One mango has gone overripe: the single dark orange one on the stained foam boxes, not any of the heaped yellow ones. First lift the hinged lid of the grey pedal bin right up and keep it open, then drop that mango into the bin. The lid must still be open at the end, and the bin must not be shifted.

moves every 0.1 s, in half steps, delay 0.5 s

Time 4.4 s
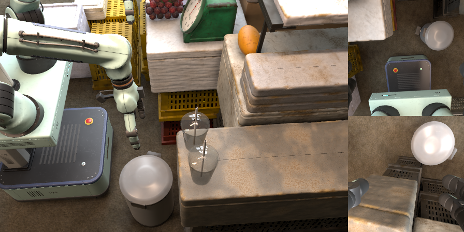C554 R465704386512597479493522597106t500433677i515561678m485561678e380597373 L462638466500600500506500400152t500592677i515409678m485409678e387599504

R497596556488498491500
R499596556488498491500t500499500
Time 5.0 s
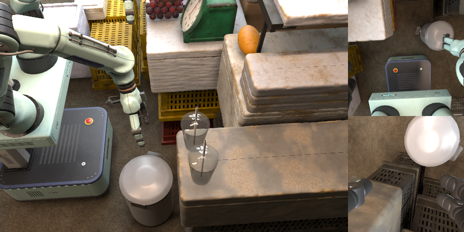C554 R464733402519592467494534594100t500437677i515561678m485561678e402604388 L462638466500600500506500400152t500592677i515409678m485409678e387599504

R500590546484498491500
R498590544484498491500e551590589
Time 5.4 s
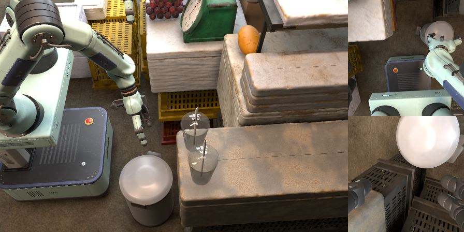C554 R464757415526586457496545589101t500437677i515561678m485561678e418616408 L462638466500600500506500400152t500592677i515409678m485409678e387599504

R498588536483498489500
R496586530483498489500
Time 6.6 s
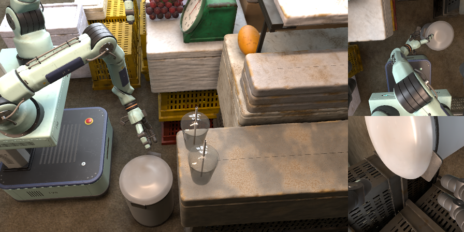C554 R463805430544558432506574567101t500437677i515561678m485561678e428677461 L462638466500600500506500400152t500592677i515409678m485409678e387599504

R515552487e513552489
R515550483500502500500e513550487
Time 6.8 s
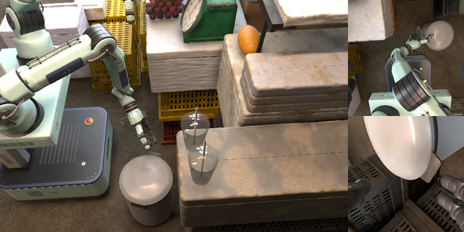C554 R463805430544559432506574567101t500437677i515561678m485561678e428677461 L462638465500600500506500400152t500592677i515409678m485409678e387599504

R512538471
R506522458
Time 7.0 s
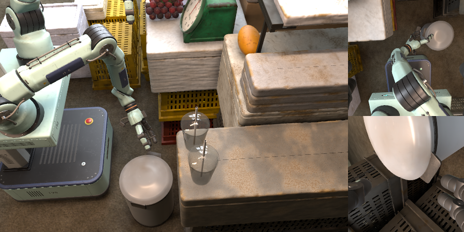C554 R464808430543559432506574567101t500437677i515561678m485561678e428678461 L461638466500600500506500400152t500592677i515409678m485409678e387599504

R500490466
R499460480
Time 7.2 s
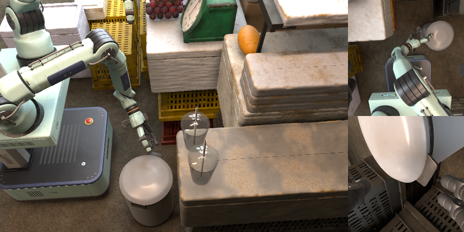C554 R465812429543559431507574567101t500437677i515561678m485561678e430684460 L462638466500600500506500400152t500592677i515409678m485409678e387599504

R499432490498502500500
R497414490496504502500
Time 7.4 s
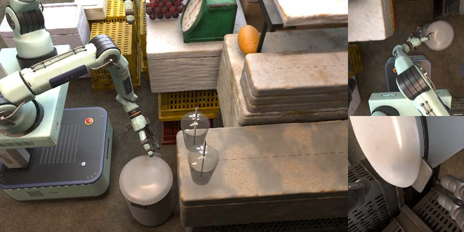C554 R467816426542558431507574567101t500437677i515561678m485561678e431688458 L462638466500600500506500400152t500592677i515409678m485409678e387599504

R495400486492506504500
R493396480488506503500
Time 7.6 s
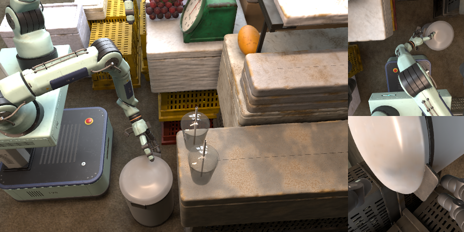C554 R467816422542558431507574567101t500437677i515561678m485561678e432688457 L462638465500600500506500400152t500592677i515409678m485409678e387599504

R491396474484506505500i500497500e487422489
R490398465484508505500m500498500e485426487
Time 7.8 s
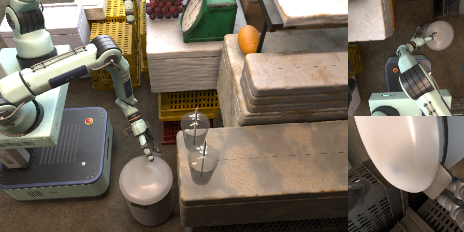C554 R466810421542558431507574567103t500437677i515563678m485562678e432681456 L462638466500600500506500400152t500592677i515409678m485409678e387599504

R488402457484508505500e485430483
R486404453484508503500i500497501e485432479
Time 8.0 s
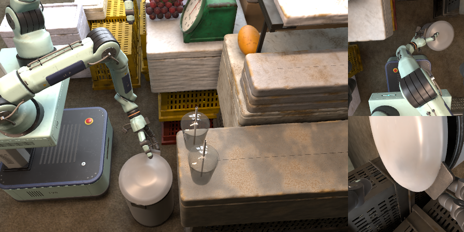C554 R466799420541557429508575565103t500437677i515563678m485563678e431671456 L462638466500600500506500400152t500592677i515409678m485409678e387599504

R483410445484508503500e483438481
R481416437484508503500i500496501e483444481
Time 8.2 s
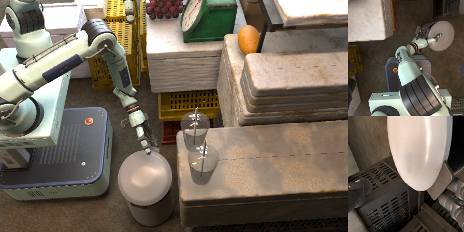C554 R465788417539554425507579561103t500437677i515563678m485563678e430663454 L462638466500600500506500400152t500592677i515409678m485409678e387599504

R480424427484508505500m500501500
R478432421484508505500i500496500
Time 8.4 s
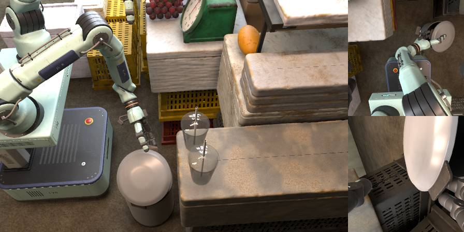C554 R464777412536551422507582557102t500437677i515563678m485562678e428654452 L462638466500600500506500400152t500592677i515409678m485409678e387599504

R474440415484506503500
R475448411484506503500
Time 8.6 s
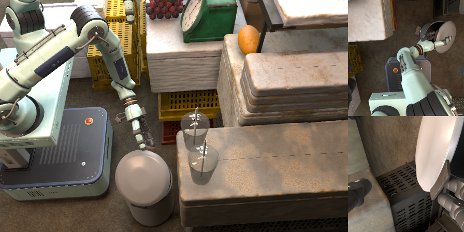C554 R461765405532546417508586551102t500437677i515563678m485561678e426647450 L462638465500600500506500400152t500592677i515409678m485409678e387599504

R473460404484508505500
R473472404484508505500
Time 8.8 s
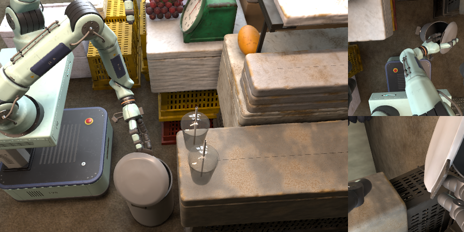C554 R459757396529542414507589546102t500437677i515562679m485561678e425642447 L462638466500600500506500400152t500592677i515409678m485409678e387599504

R475482413486506503500
R480490429490504501500
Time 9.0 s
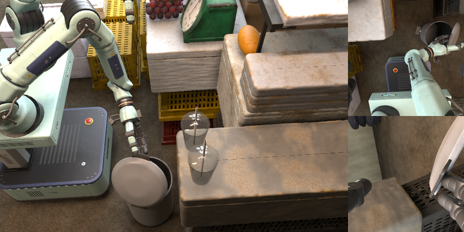C554 R456751387527538411507591541102t500437677i515561678m485562678e424637444 L462638466500600500506500400152t500592677i515409678m485409678e387599504

R485496449
R490496469i500500499
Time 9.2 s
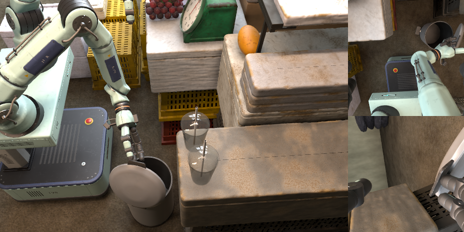C554 R454747379524534409507593537102t500437677i515561678m485562678e424636441 L462638466500600500506500400152t500592677i515409678m485409678e387599504

R500482500i500502500
R507466524e478468499
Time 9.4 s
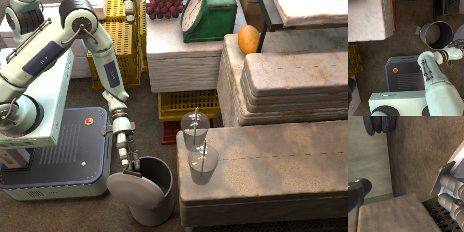C554 R451745368521529407506595531101t500437677i515560678m485562678e426636439 L462638466500600500506500400152t500592677i515409678m485409678e387599504

R510452539i500502500
R510450539
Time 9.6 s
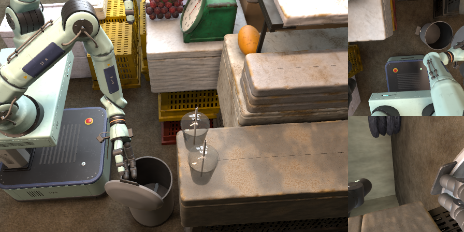C554 R450745364521528406506595530101t500437677i515559678m485562678e427637437 L462638465500600500506500400152t500592677i515409678m485409678e387599504

R507466526
hold
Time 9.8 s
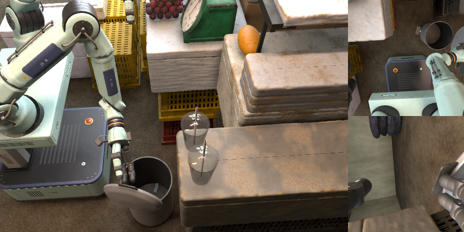C554 R449743363521528406506595530101t500437677i515560678m485562678e426636437 L462638465500600500506500400152t500592677i515409678m485409678e387599504

L500500500
hold
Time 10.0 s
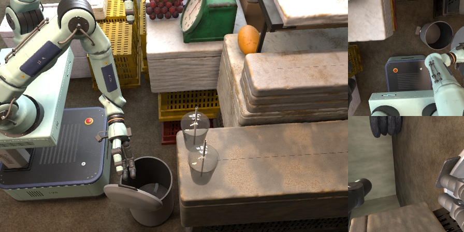C554 R451737368521528406506595530102t500437677i515561678m485562678e423631437 L462638465500600500506500400152t500592677i515409678m485409678e387599504

hold
R500494500e502494500 L500494500e500492500
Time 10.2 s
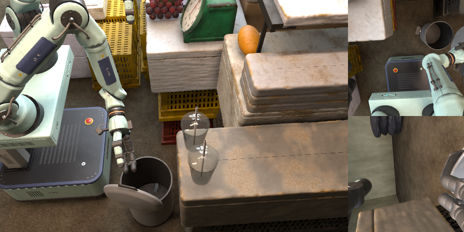C554 R451734370521528406506595530102t500437677i515561678m485562678e420627437 L461638466500600500506500400152t500592677i515409678m485409678e387599504

R500482500e502484500 L500482500e500482500
R500470500e502470500 L500470500e500470500
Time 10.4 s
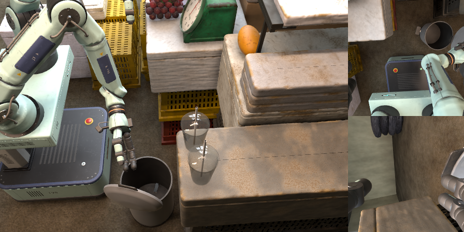C554 R451734370521528406506595530102t500437677i515561678m485562678e419627437 L462638466500600500506500400152t500592677i515409678m485409678e387599504

R500460500e500460500 L500460500e500462500
R500450500e496452498 L500450500e502458496
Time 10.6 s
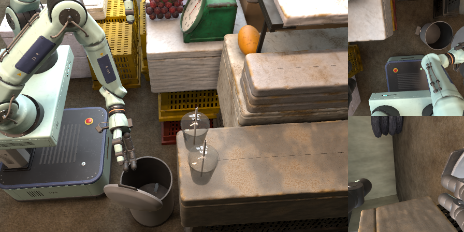C554 R451734370521528406506595530102t500437677i515561678m485562678e420627437 L461638466500600500506500400152t500592677i515409678m485409678e387599504

R500448500e494450498 L500446500e502458496
R500450500e496452498 L500450500e502458496
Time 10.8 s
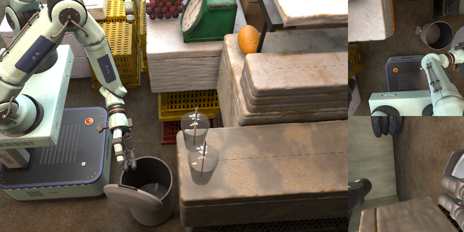C554 R451732370521528406506595530102t500437677i515561678m485562678e420625437 L462636466500600500506500400152t500592677i515409678m485409678e387597504

R500456500e500456500 L500456500e502458500
R500458500e502460500 L500458500e500458500
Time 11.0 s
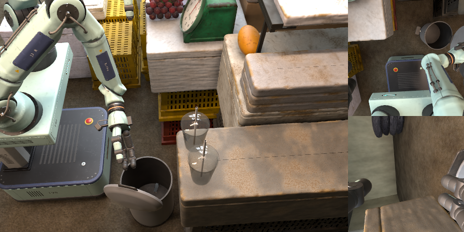C554 R451726370521528406506595530102t500437677i515561678m485562678e419621437 L462631466500600500506500400152t500592677i515409678m485409678e387593504

R500458500e500460500 L500458500e500458500
R500460500e502462502 L500460500e500458500
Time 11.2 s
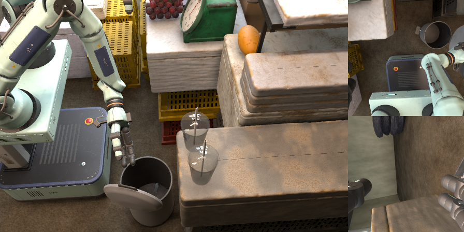C554 R451721370521528406506595530102t500437677i515561678m485562678e419615437 L462625466500600500506500400152t500592677i515409678m485409678e388589503

R500460500e502462502 L500460500e500458502
R500456500e500458500 L500456500e500458500
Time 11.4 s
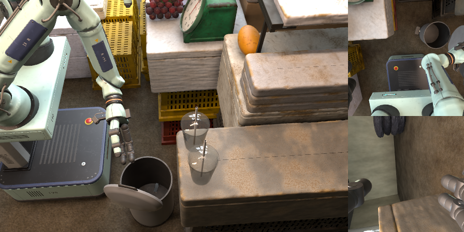C554 R451717370521528406506595530102t500437677i515561678m485562678e419610437 L462621466500600500506500400152t500592677i515409678m485409678e388584503

R498456500e500458500 L500456500e500458500
R498458500e500458500 L498458500e500458500
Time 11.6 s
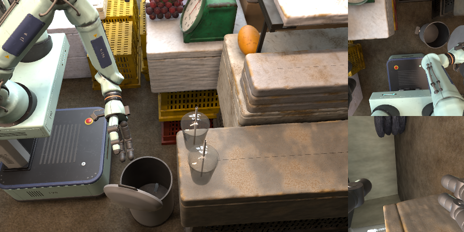C554 R451711370521528406506595530102t500437677i515561678m485562678e419606437 L462616466500600500506500400152t500592677i515409678m485409678e388580503

R500460500e502462500 L500460500e500458500
R500460500e502462500 L500460500e500458500
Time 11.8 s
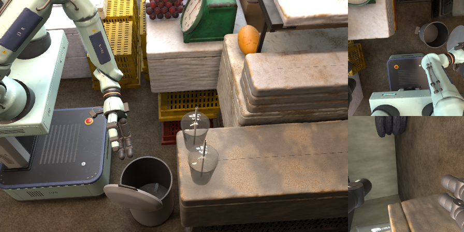C554 R451707370521528406506595530102t500437677i515561678m485562678e419602437 L462611466500600500506500400152t500592677i515409678m485409678e388575503

R500460500e502460502 L500460500e500458500
R500464500e504464502 L500464500e498456504
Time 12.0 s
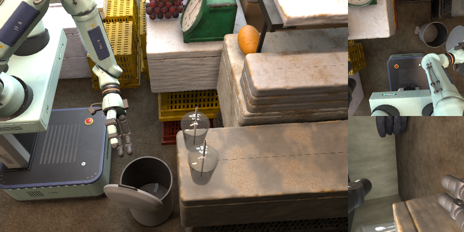C554 R451702370521528406506595530102t500437677i515561678m485562678e418597437 L462607466500600500506500400152t500592677i515409678m485409678e388571503

R500474500e508474504 L500474500e496458506
R500488500e506488502 L500488500e498476504
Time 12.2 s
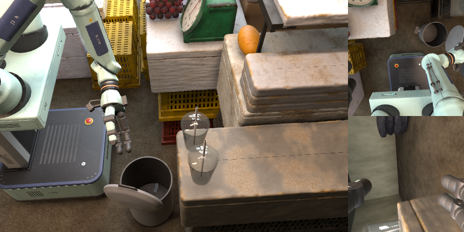C554 R451698370521528406506595530102t500437677i515561678m485562678e419593437 L462602466500600500506500400152t500592677i515409678m485409678e388566503

hold
hold
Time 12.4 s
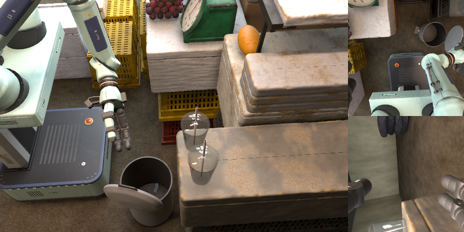C554 R451695370521528406506595530102t500437677i515561678m485562678e419588437 L462599466500600500506500400152t500592677i515409678m485409678e388562503

hold
hold
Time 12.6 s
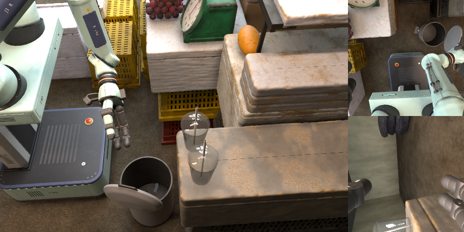C554 R451691370521528406506595530102t500437677i515561678m485562678e419585437 L462596466500600500506500400152t500592677i515409678m485409678e387557504

R502476500506494502500
R504454500512486507500
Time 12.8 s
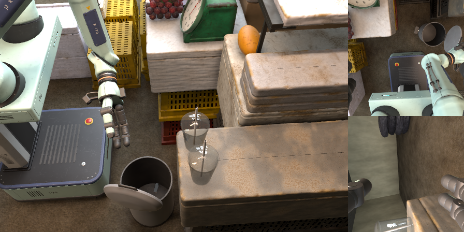C554 R451692370521528406506595530102t500437677i515561678m485562678e420585437 L462596466500600500506500400152t500592677i515409678m485409678e387556504

R508434502516478507500e424408462
R514426505520474507500e402402459
